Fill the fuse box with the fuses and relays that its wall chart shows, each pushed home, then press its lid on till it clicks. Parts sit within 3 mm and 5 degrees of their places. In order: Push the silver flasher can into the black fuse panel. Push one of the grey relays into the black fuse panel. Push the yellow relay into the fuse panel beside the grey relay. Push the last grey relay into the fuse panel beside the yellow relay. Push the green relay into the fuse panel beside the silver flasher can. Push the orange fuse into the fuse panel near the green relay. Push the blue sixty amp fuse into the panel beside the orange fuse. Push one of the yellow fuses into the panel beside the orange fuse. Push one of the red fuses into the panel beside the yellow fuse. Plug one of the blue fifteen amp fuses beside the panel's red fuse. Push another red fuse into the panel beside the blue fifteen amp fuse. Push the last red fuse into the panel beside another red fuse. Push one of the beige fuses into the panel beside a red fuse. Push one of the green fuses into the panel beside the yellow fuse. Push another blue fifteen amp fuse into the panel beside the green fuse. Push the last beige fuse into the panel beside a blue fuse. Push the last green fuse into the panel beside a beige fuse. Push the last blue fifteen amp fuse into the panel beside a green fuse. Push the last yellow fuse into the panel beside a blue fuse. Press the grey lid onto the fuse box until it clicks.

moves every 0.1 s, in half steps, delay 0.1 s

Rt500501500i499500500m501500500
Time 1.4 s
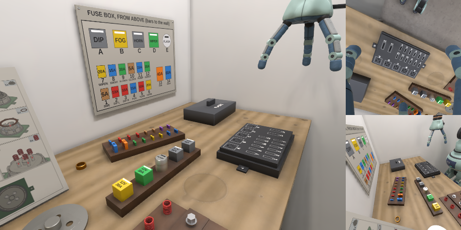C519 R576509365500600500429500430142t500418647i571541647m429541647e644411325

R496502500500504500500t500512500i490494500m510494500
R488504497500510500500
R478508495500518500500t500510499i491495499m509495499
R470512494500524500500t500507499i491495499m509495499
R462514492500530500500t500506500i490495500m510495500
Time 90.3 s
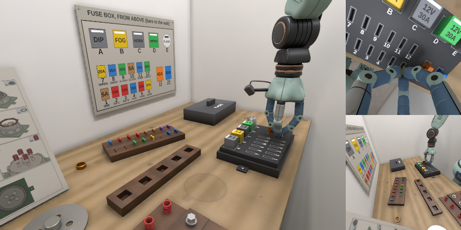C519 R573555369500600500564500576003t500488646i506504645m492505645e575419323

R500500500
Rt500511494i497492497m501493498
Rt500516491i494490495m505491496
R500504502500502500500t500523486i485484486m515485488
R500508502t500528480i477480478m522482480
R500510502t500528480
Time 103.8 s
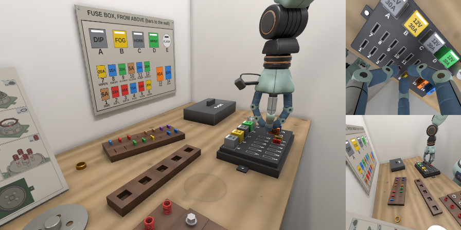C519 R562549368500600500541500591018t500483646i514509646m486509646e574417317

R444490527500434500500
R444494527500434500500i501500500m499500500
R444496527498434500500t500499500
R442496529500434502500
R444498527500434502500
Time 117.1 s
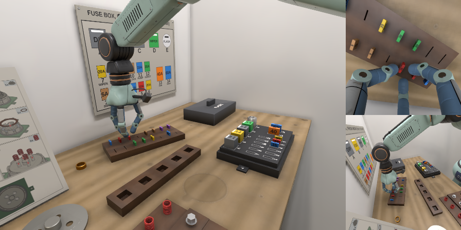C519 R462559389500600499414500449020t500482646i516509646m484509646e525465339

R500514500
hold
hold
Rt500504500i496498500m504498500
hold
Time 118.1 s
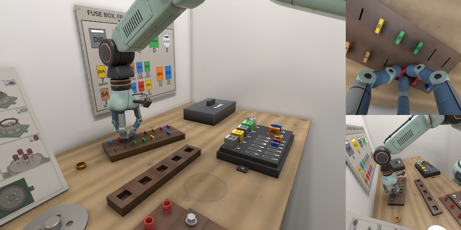C519 R462562389500600499414500449008t500488647i511507647m490506647e525466339

Rt500505498i496496497m505496497
Rt500508495i492494494m508494494
Rt500509495i492494494m508494494
Rt500510495i493494496
Ri495495498m505494497
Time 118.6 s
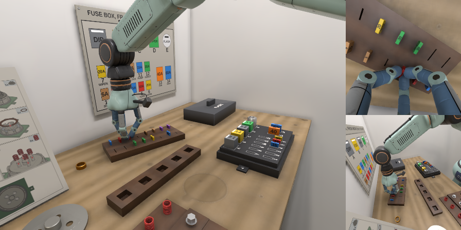C519 R462562389500600499414500449003t500488646i507505644m494505645e525466339

Rt500509496i495495497
Ri495494497
hold
R500498500
R502486500i496494496m504493496
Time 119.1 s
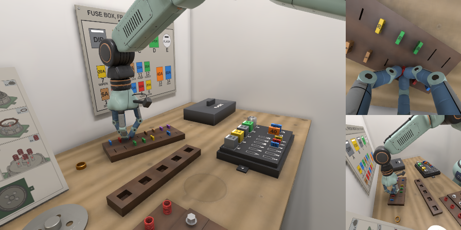C519 R462562389500600499414500449003t500488646i507505645m494505645e525466339

R506472498500504500500
R522460493500518500500
R543458486500534500500i493495496m507495495
R561460480500550500500
R576466474500560500500
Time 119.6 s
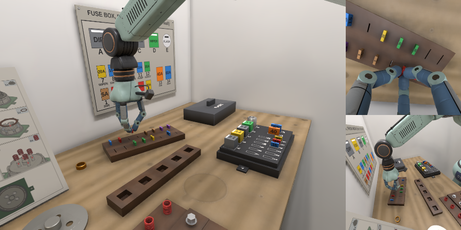C519 R467554388500600500408500461002t500488646i507505644m494505645e529457337

R582472473500566498500
R582478475498566498500
R582484475498566500500
R582486473498566500500
R584488473498566498500
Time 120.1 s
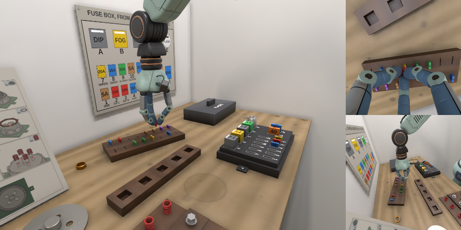C519 R491547380499600500403499525002t500488646i507505645m494505645e544435329

R584490473498566498500
R582492475500566498500
R582494473500566498500
R582496473498566498500
R582496475498566500500
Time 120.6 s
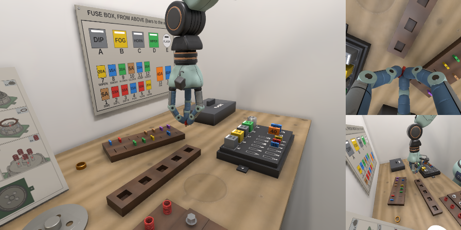C519 R513545373500600500436500577002t500488646i507505645m494505645e557424322

R582498475500566500500
R582500473500566498500
R582502473498566498500
R584504473498568498500
R582508473500566498500
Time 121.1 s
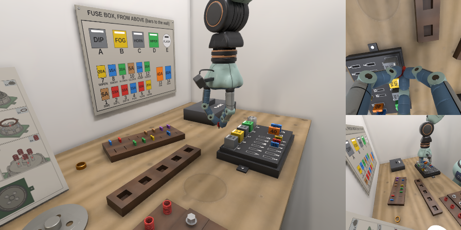C519 R533545366499600500488500599002t500488646i507505645m494505645e565419316

R580510473500564498500
R580516473500564500500
R578520476500562500500
R567528480500554498500
R551532483500542498500
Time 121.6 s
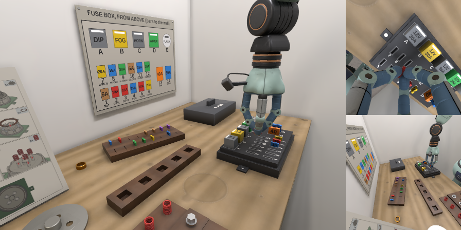C519 R557549358499600500551501586002t500488646i507505645m494505645e573415312

R529532490500524498500
R512526495500510498500
R504516498
hold
hold
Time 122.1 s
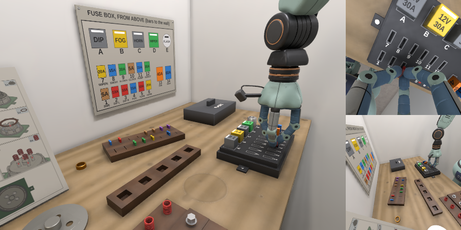C519 R562555356500600500565500576002t500488646i507505645m494505645e572417315

hold
R500504500500502500500t500515492i485490490m514490490
R500508500t500523486i476485480m523484480
R500510500t500525484i474484477m526483477
R500510500t500525483
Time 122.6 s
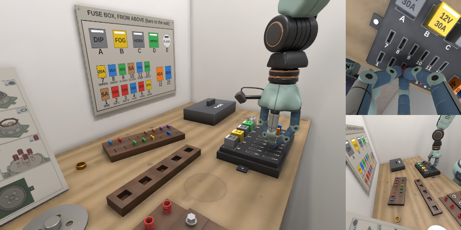C519 R562557356500600500565500576000t500489646i505505644m495505644e572417317

R500512500
R500518500m526483477
R502522500t500524485
R502526500
Rt500524485
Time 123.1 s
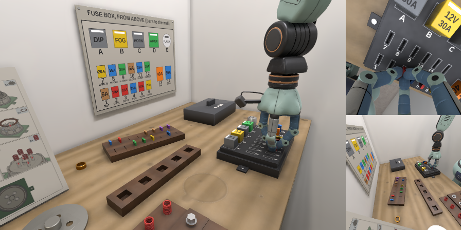C519 R562559356500600500565500576000t500491645i505505644m495505644e571418319

hold
hold
R502510502t500512493i486491490m514490490
R502502502t500501500i499500500m501500500
R500500502t500498500i502501500m498501500
R500500500t500497500i503502500m497502500
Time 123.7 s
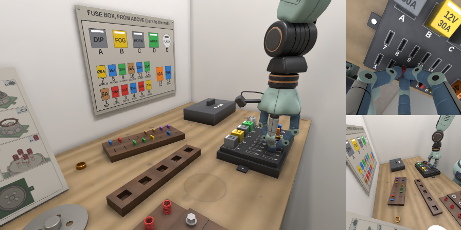C519 R563559356500600500565500576004t500488646i506506645m494507645e571418319

R500498500t500495499i505502500m494503500
R500494500t500493500i507502501m493502501
R500484500t500496501i508502502m493502501
R496472502500498500500m496501501
R478462507500484500500t500500501i503501501m498500501
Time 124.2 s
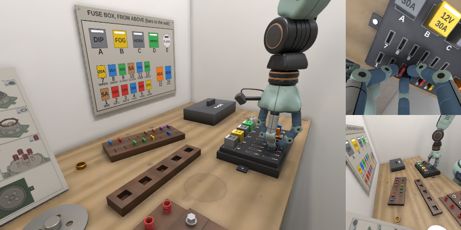C519 R562556356500600500565500576018t500482646i514509646m486509646e572417317

R457460512500468500500m499500501
R435466518498452500500
R423478522498440500500m499500500
R415484523500434500500
R413488523500434502500
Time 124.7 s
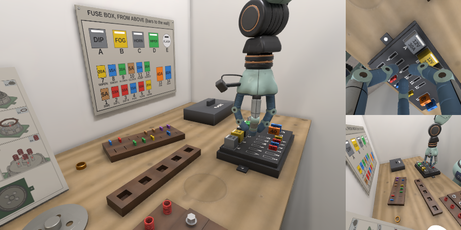C519 R547548361501600500530500595021t500482647i516509646m484509647e571416312

R413492523500434502500
R413496523500434502500
R413498523500434500500
R412500525500434500500
R412502525500434502500
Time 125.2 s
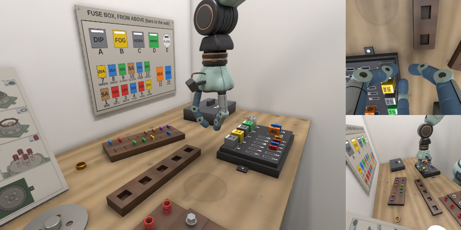C519 R521546368501600500462501593021t500482647i516509646m484509647e559422319

R415502523500434502500
R415502523500434502500
R413504523500434502500
R413506523500434502500
R415506523500434500500
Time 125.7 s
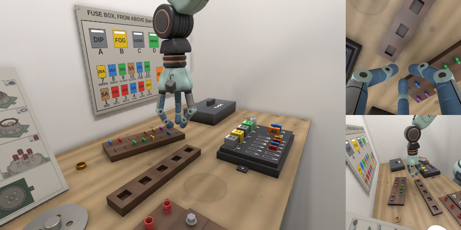C519 R500547373500600499418501558021t500482647i516509646m484509647e549430325

R415508523500434500500
R413510523500434502500
R413512523500434502500
R415512523502434502500
R415514523502436502500
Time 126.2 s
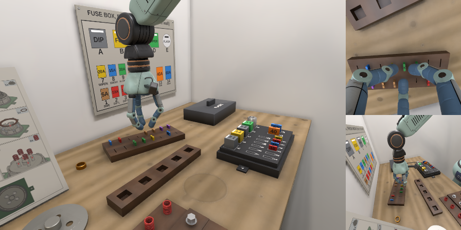C519 R476549380501600499400501499021t500482647i516509646m484509647e536444331

R419516521500438502500
R431518518500446502500
R445518515500458502500
R463520510502472502500
R480520505502484502500
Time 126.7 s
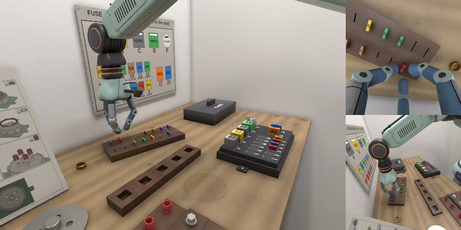C519 R457554385501600499412500452021t500482647i516509646m484509647e524463336

R492512502
hold
R502500500500500500500
hold
R500502500
R500510500500502500500
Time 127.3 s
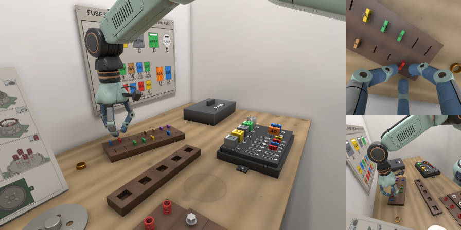C519 R456556385500600500415500448021t500482647i516509646m484509647e523467336

R500518502
R500522502
R500522500
R500518500
R500514500
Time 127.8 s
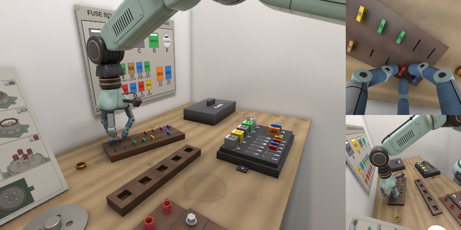C519 R456561385500600499414500448021t500482647i516509646m484509647e522469337

hold
hold
Rt500505500i497498500m504498500
hold
Rt500505500i496498500m504498500
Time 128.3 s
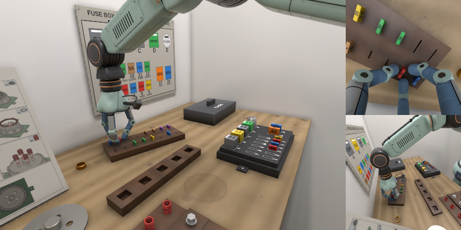C519 R456562385500600500414500448015t500485647i514508646m486508647e522469337

Rt500505500i496498500m504497500
Rt500505500i496498500m504497500
Rt500501500i496498500m505497500
Rt500503498i497498498m504498498
Rt500507496i494496496m507496495
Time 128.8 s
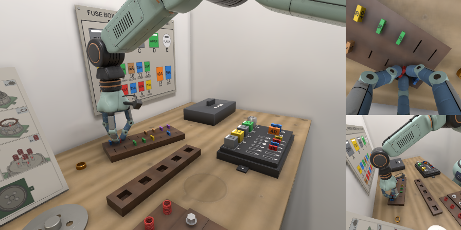C519 R456562385500600500414500448008t500488647i510507647m491506647e522469337

Rt500510494i491493493m509494493
Rt500510495i493494495m506494495
Rm504493496
Ri495494497m504493497
hold
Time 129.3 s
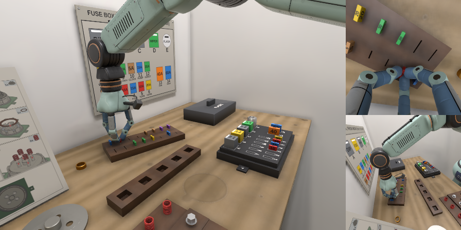C519 R456562385500600500414500448003t500489646i507506644m494506645e522469337

Ri493495496m507494496
hold
R500498500
R500486500500502500500
R504472498500504500500
R523462491500518500500
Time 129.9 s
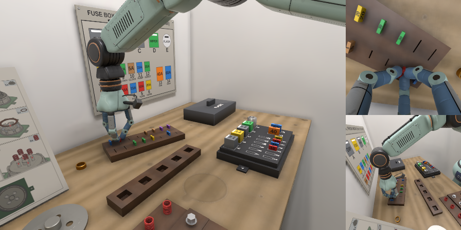C519 R456561385500600500414500449003t500489646i507506645m494506645e522469337

R543456486500534500500
R563460480500550500500
R578466476498560500500
R584472473498564498500
R586478473500566498500
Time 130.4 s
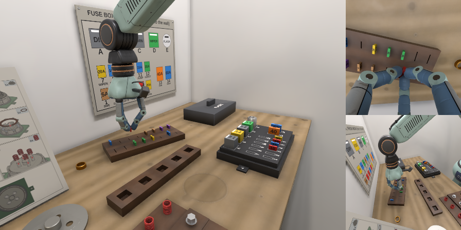C519 R471550380499600500401499488003t500489646i507506645m494506645e533447331

R586484473500568498500
R586486473498568500500
R584488473498566500500
R584490475498566498500
R586492473498566498500
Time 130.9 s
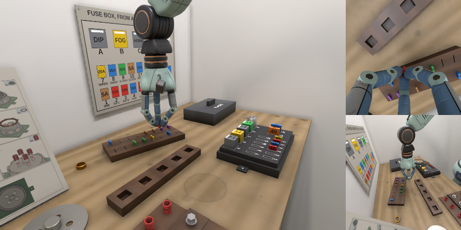C519 R492546374499600500410499543003t500489646i507506645m494506645e545433326

R584494473500566498500
R584494473500566498500
R584496473498566500500
R586498473498566500500
R586500473500566498500
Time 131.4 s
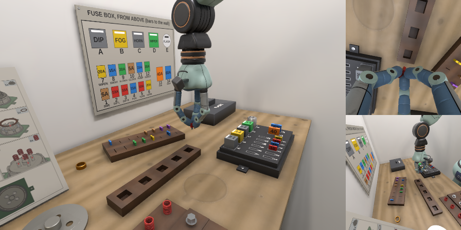C519 R517544366499600499458500591003t500489646i507506645m494506645e560421317

R584502475500566498500
R584506475500566498500
R584508473498566498500
R584510471498566500500
R584514473500564500500
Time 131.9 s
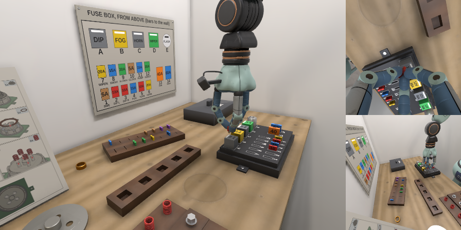C519 R538546359500600500513501599003t500489646i507506645m494506645e568417312

R580520475500562498500
R565528480500552498500
R551532483500540498500
R531532490500524498500
R514526497500510498500
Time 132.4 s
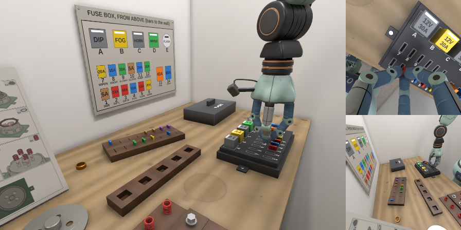C519 R557552353499600500561501579003t500489646i507506645m494506645e573415310

R504516500
hold
hold
hold
R500500500498502502500t500515492i486490490m514490489
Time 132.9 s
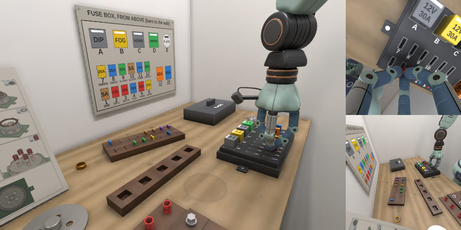C519 R559555352500600500564500577003t500489646i507506645m494506645e572416313

R498502498496502504500t500523486i477484481m523484480
R500504498t500525483i475483478m526483477
R500506500t500525483
R500510500
R500512500
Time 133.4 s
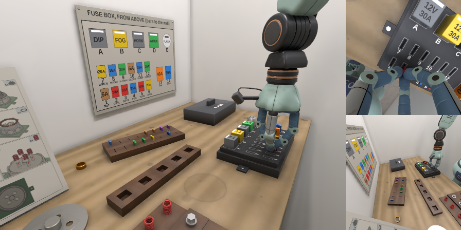C519 R559556352499600498565503576000t500491646i505506644m495506644e571417315

R500514500
R500516500
R502522500t500524484
R502526500
hold
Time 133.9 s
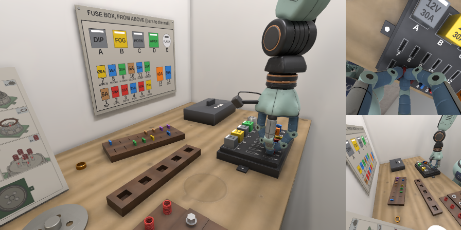C519 R559559352498600498565503576000t500491645i505506644m495506644e570418317

hold
R500510502t500518490i481487485m519486485
R500502502t500506497i493495496m507495496
R500500500t500499500i501500500m499500500
R500500500t500498499i502502500m498502500
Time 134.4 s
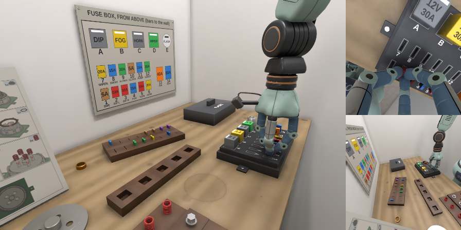C519 R559559352498600498565503576002t500490646i506506644m494506645e570418317

R500498500t500496499i504502500m496502500
R500496500t500494500i506502501m494502501
R500484500t500494501i507502502m493502502
R498470502500496500500m494501502
R483462511500484500500i504500501
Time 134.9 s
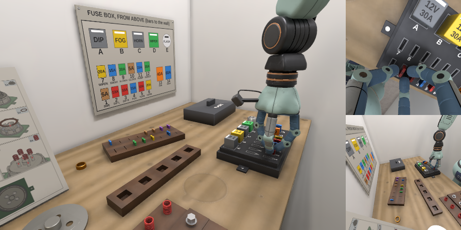C519 R559556352499600498565503576017t500482646i513509646m487509646e571417316

R469460520500468500500i502500501
R452466531500450500500m499500500
R442476537500440500500m499500500
R438484538500436500500
R438490540500434500500
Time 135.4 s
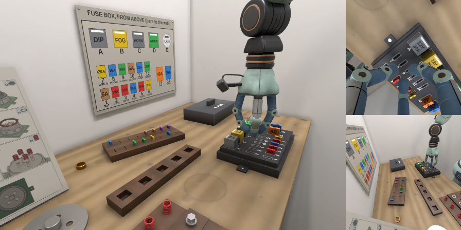C519 R548548359500600498529502596020t500481646i516509647m485509647e571416312

R438494540500434500500
R436496540502434502500
R436498538502434502500
R438498538500436500500
R438500540500436500500
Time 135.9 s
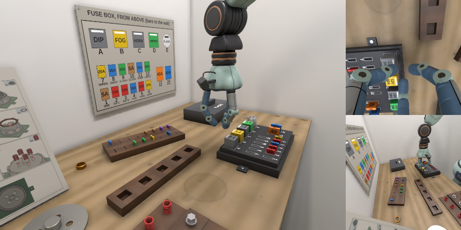C519 R530546370501600498467502595021t500481646i516509647m484509647e563421319

R436502540500434502500
R438504538502434502500
R438504538502434502500
R438504538500434502500
R438506538500434502500
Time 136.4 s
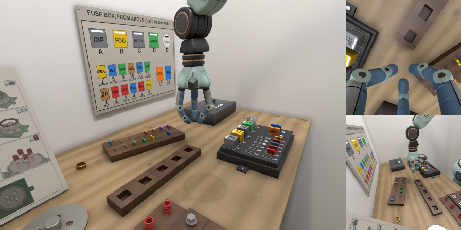C519 R512547382501600498415502553021t500481646i516509647m484509647e552430329

R438508538502434502500
R438510538502434502500
R438510540500434502500
R438512540500434502500
R440514539502436502500
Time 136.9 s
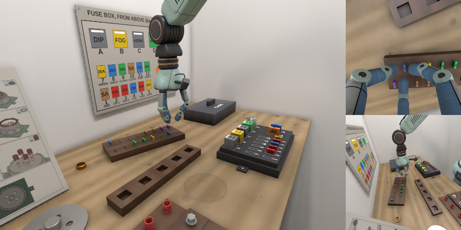C519 R496549392501600499400501499021t500481646i516509647m484509647e545439335

R442516535502440502500
R450516531500446500500
R458518526500456500500
R473520516502472502500
R485520509502484502500
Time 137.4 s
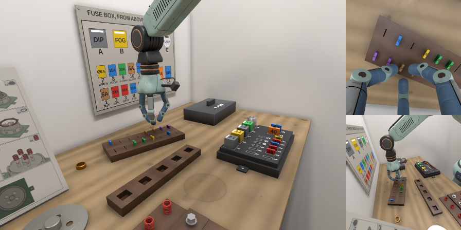C519 R483554400501600499412500452021t500481646i516509647m484509647e536454342

R494512504
hold
hold
hold
R500508502
R500518502
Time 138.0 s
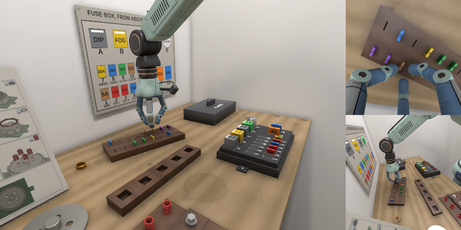C519 R481556401500600499414500448021t500481646i516509647m484509647e535456343

R500524500
R500522500
R500518500
R500514500
hold
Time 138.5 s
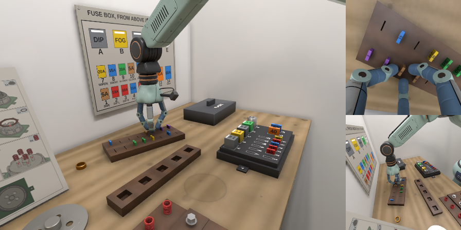C519 R481561401500600499414500448021t500481646i516509647m484509647e534459344

R500502500
Rt500504501i496497500m504497500
hold
Rt500505500i495497500m505497500
Rt500506500i495497500m505498500
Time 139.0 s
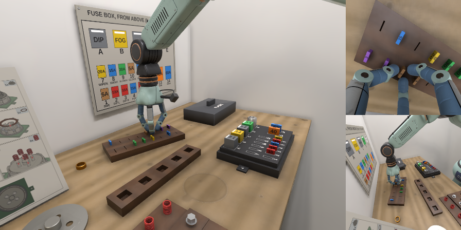C519 R481562401500600499414500448013t500485647i513507647m487507647e534459345

Rt500506500i495497500m505498500
Rt500500499i497498500m503498500
Rt500503498i495497497m504496497
Rt500507496i492495494m507494494
Rt500511495i491493493m509493493
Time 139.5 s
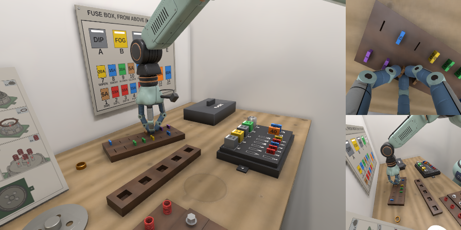C519 R481562401500600500414500448006t500487647i508505647m492506647e534459344

Ri493494495m507494495
Ri494494496
hold
Ri494493496
R500498500
R500486500m506493496
R504472496500504500500i492494495m508494495
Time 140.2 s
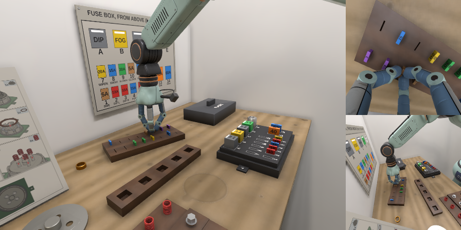C519 R481561401500600500414500448003t500488647i506505645m493505645e534459344

R517460487500518500500
R533456478500534500500
R546460469500550500500
R554468461498560500500
R559474457498564500500
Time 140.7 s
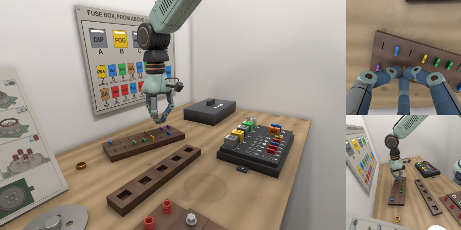C519 R489551395500600500403500476002t500488647i506505645m493505645e539448340

R561480457498566498500
R561482455500568498500
R559486457500566500500
R561488457498566500500
R561490457498566500500
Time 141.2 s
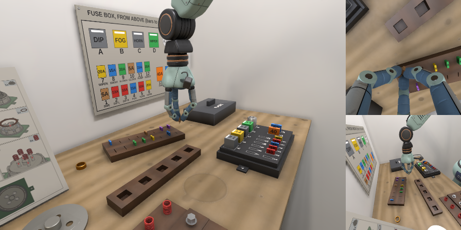C519 R506546384499600500407499537002t500488647i506505645m493505645e549433330

R561492457498566498500
R561494457498566498500
R561496457500568500500
R561498455500568500500
R561498455498566498500
